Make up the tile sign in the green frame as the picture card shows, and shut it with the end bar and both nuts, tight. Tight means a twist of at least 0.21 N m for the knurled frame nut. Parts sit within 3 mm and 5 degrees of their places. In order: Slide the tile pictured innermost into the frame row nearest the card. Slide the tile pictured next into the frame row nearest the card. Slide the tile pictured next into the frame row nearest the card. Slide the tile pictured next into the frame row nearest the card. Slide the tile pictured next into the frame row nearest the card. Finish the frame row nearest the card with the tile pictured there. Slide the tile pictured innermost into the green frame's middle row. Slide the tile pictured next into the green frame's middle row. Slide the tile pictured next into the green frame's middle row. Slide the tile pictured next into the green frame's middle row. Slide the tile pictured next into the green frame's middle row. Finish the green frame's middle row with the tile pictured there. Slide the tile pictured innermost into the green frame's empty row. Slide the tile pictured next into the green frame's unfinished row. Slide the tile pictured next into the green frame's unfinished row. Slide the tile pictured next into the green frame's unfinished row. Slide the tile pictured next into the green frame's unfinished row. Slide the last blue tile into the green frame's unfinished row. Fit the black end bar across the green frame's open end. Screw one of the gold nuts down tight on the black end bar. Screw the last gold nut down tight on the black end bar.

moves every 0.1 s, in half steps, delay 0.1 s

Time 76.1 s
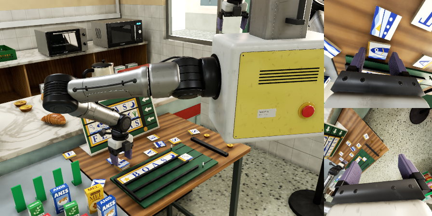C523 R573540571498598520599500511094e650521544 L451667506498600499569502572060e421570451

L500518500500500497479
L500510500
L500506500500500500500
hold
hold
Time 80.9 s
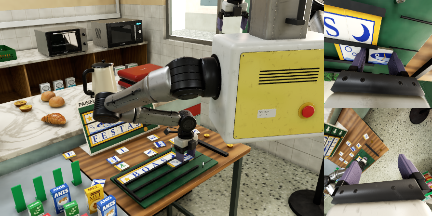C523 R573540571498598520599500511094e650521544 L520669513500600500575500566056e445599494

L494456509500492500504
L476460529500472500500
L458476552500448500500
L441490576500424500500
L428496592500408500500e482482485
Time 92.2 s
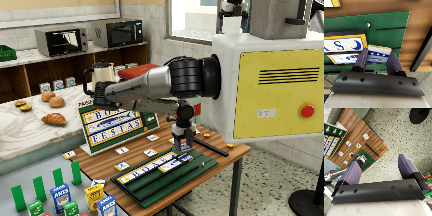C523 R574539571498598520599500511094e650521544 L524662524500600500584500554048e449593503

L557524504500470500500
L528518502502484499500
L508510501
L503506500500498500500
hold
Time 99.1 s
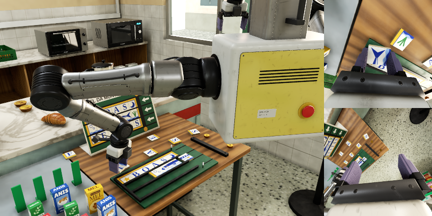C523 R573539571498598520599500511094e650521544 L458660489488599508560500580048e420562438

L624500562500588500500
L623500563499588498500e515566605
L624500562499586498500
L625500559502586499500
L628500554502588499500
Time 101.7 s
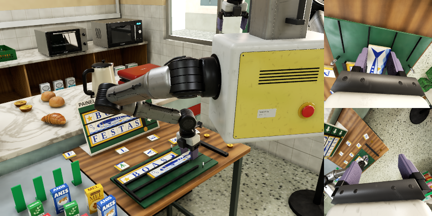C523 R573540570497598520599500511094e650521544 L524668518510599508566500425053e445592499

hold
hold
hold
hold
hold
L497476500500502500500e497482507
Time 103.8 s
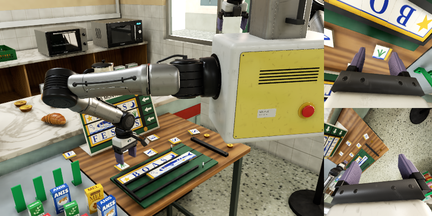C523 R573540571498598520599500511094e650521544 L453664504500600500432500427060e420565451

L490510500500508500500
L497506500
hold
hold
hold
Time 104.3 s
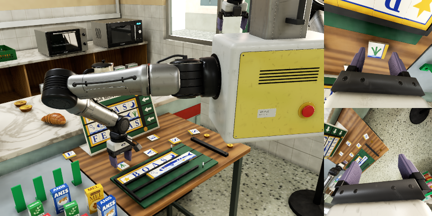C523 R573540571498598520599500511094e650521544 L451666504500600500428500431060e420566451

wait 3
L501516502
L500528503
L501528502
L500518500500500500479
L500510500
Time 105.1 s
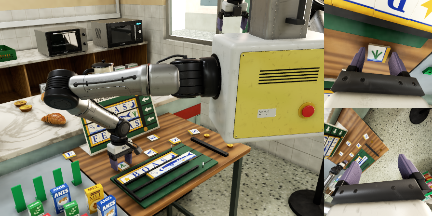C523 R573539571498598520599500511094e650521544 L451671504500600499428500431060e421567455

L498504501
hold
L500500500
hold
hold
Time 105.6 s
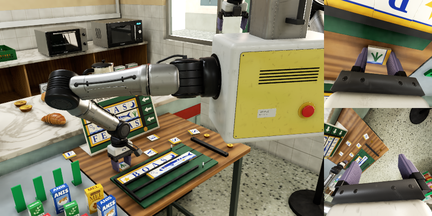C523 R573540571498598520599500511094e650521544 L451672504500600499428500431048e421568456

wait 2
L501474502
L507448503500494500500
L526442506500472500500
L551456513500446500500
L574476521500426500500e505516531
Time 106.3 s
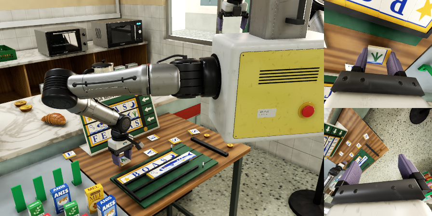C523 R573540571497598520599500511094e650521544 L455662505500600500438500421048e420565452

L586492525500414500500e509532547
L592500523500406500500
L595500524500402500500
L594500526500400500500
L594500526500400500500
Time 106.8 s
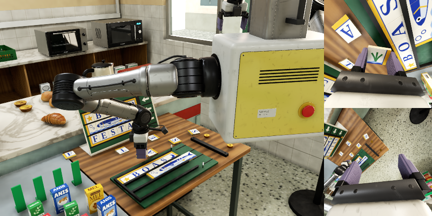C523 R573539571498598520599500511094e650521544 L478660512500600500516500401048e424575468

L596500525500400500500
L596500525500400500500e540546574
L596500525500400500500e546548573
L594500526502400499500e552554566
L594500526502400499500e557558560
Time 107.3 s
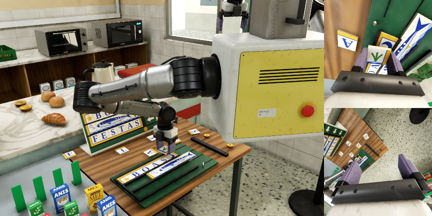C523 R573540571498598520599500511094e650521544 L506660520500600500592500461048e436589487

L593500525500400500500e565560557
L594500526500400500500e570560554
L592504526500402500500e574562546
L581514521500416500500e569558532
L565526516500432500500e561552521
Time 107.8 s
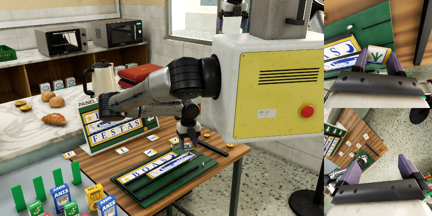C523 R573539571498598520599500511094e650521544 L529661526500600500592500540048e454605500

L541526510503454500500e543538509
L523520506503474500500e524522503
L508510504
L501506502
L500504500499500498500
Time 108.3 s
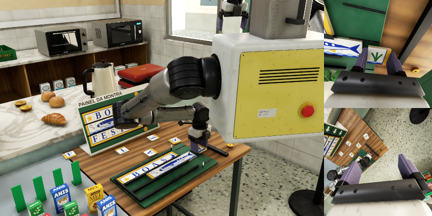C523 R573539571498598520599500511094e650521544 L537666528499600501576500565048e460610502

L499502498
L499500498500498500500
hold
hold
hold
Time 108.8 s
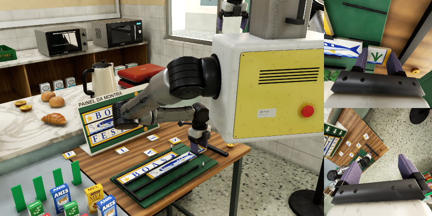C523 R573540571498598520599500511094e650521544 L537667528500600500575500566048e460610501

L500504500
L500510500
L500512500
L499508498500500500514
L489504491500500500508
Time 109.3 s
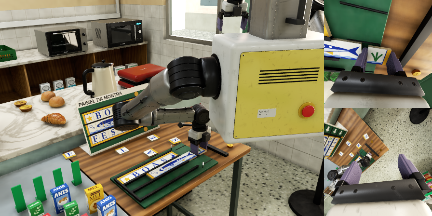C523 R573539571498598520599500511094e650521544 L536669528500600500575500566048e460611501

L478502479
L465500468
L456500462
L454500462
L455500461
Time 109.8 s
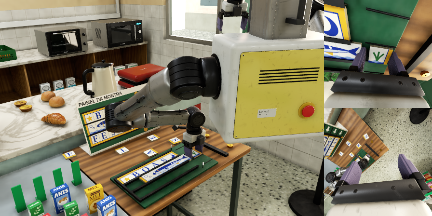C523 R573539571498598520599500511094e650521544 L527669520500600501575500566056e451609493

L458500461
L459500463
L466500473e470482475
L476500480e481486484
L489500491e490492492
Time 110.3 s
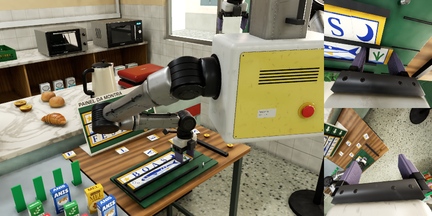C523 R573540571498598520599500511094e650521544 L518669512500600501575500566056e443605485

hold
hold
hold
L500496500491500511500
L497492500481500521500
L496490498481500521500
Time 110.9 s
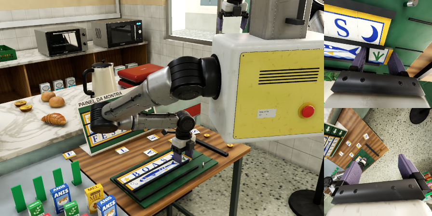C523 R573540570498598520599500511094e650521544 L517668511495600496575507566056e445605488

L493494493486500515500
L489498488493500507500
L486500488
L486500488
L488500489
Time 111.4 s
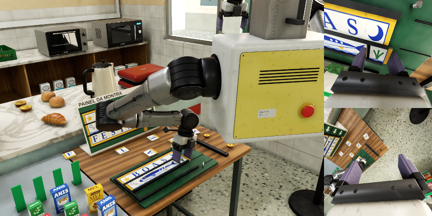C523 R573539571498598520599500511094e650521544 L515667509486598487574519565056e445605489

L491500491
L494500495
L497500500
L501500502
L502500503
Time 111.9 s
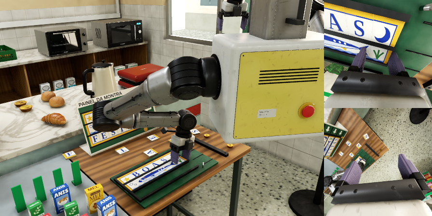C523 R573540571498598520599500511094e650521544 L513667508486598487574519565056e444605487

hold
hold
hold
L497474500
L488452496500500500504
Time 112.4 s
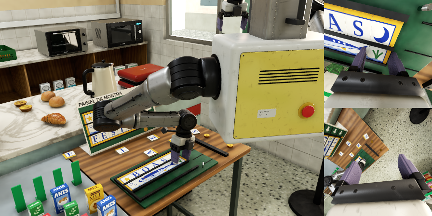C523 R574540571498598520599500511094e650521544 L514665508486598487574519565056e444604488

L450454488
L406472478502502499500
L366486469502502496500e414410395
L344496470502502496500e416394378
L339500476504502495500
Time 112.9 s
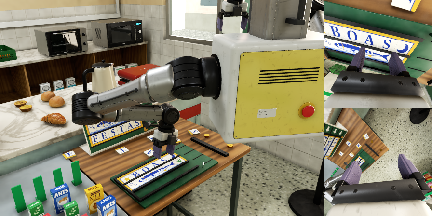C523 R573540571497598520599500511094e650521544 L487658502488599489575516564060e427585467

L345500484504502495500
L352500491505502497500
L357500498503502498500
L363500506502504496500
L367500513504504495500
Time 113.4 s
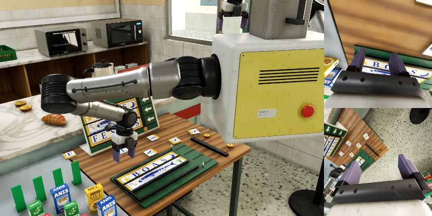C523 R573540571498598520599500511094e650521544 L448658500492599492577511563060e420566444

L373500521505502497500
L379500526503502498500
L386498536503502498500
L391498543505502497500
L396500551504504495500
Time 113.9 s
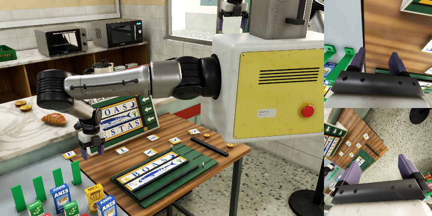C523 R573540571498598520599500511094e650521544 L415658508495600496579506562060e420564443

L403502556502504496500
L411504565503502498500
L419510569503502498500e512540570
L433524564503504498500
L449536556503504498500
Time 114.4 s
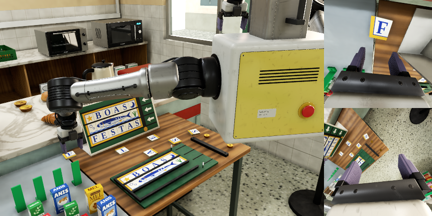C523 R573539571498598520599500511094e650521544 L392660524499600500580501560060e423574459

L472536537
L488526521
L496516508
L500510503
L501504502
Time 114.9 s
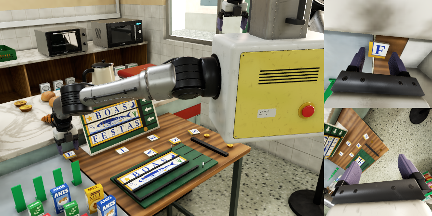C523 R573539571498598520599500511094e650521544 L387666529500600500581500559060e426581468

hold
hold
L500500500
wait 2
L502514499
L500526497
